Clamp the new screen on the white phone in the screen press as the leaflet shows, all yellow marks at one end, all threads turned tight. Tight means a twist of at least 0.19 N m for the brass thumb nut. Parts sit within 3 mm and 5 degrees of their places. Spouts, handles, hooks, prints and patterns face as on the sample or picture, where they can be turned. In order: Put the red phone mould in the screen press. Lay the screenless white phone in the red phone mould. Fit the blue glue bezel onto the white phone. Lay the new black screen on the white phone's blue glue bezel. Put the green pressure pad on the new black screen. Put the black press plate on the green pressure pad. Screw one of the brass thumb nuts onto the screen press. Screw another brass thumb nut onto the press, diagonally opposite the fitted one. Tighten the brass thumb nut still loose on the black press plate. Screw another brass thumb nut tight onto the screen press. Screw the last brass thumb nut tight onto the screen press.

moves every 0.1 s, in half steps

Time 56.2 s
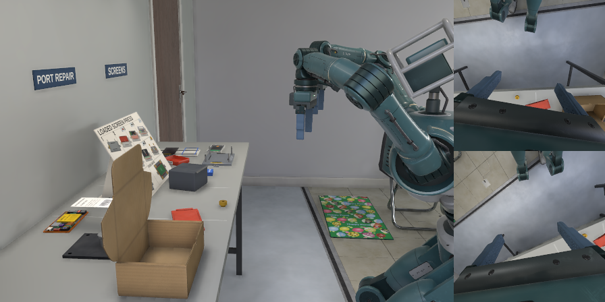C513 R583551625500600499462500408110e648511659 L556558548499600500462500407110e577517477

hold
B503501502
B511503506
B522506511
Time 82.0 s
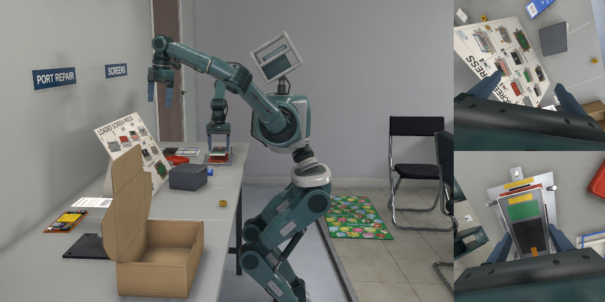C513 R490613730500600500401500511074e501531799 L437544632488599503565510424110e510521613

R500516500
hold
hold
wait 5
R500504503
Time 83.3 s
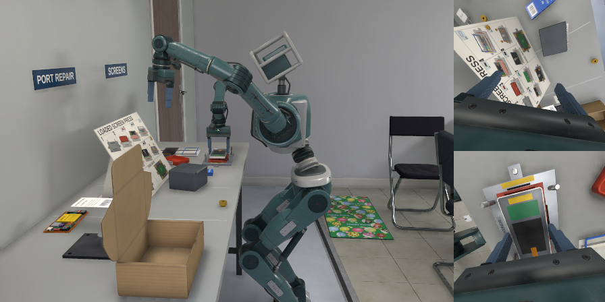C513 R490616730500600500401500510074e500533799 L437544632488599503565510424110e510521613

R500508500
R500508500
R500510500
R500510500
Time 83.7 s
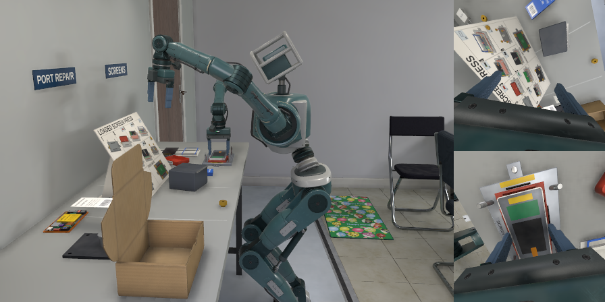C513 R490618730500600500401500510074e499534799 L437544632488599503565510424110e510521613

R500508500
R500506500
R500498500
R500498500
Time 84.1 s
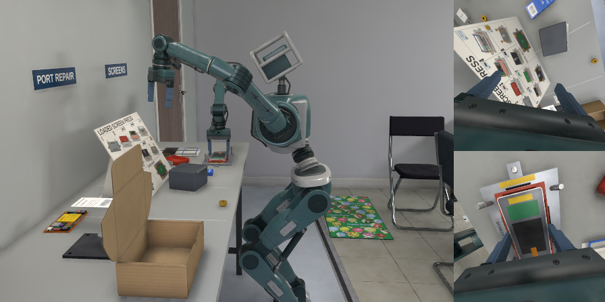C513 R490618730500600500401500510074e499534799 L437544632488599503565510424110e510521613

hold
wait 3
R500500500500500500510
R500500500500500500508
hold
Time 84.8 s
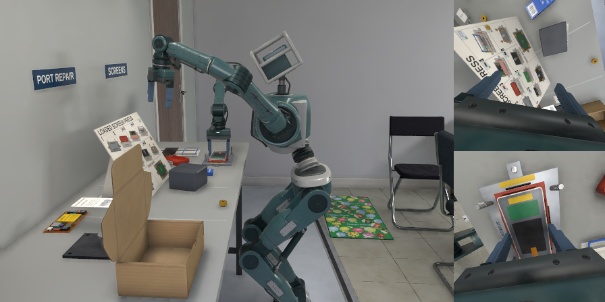C513 R490618730500600500401500510074e499534799 L437544632488599503565510424110e510521613

hold
hold
hold
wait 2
R500486500
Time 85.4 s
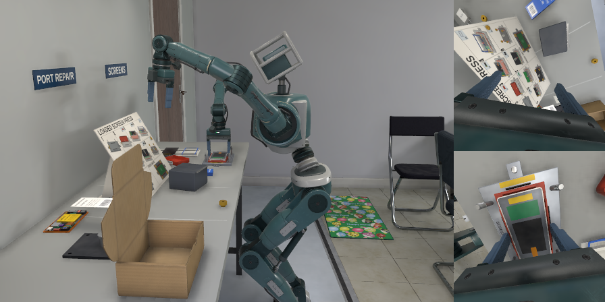C513 R490618730500600501401500510082e499534799 L437544632488599503565510424110e510521613

R500468503
R493444507
R483430517
R460440542500498500500
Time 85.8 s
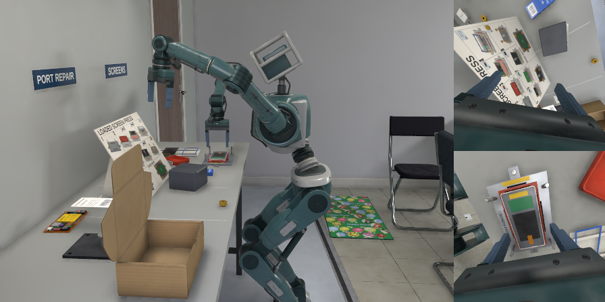C513 R488608732500600500401500510082e502531802 L437544632488599503565510424110e510521613

R437462564
R422484580500498500500e523518553
R416496586500496500500e520522548
R415500587e516524541
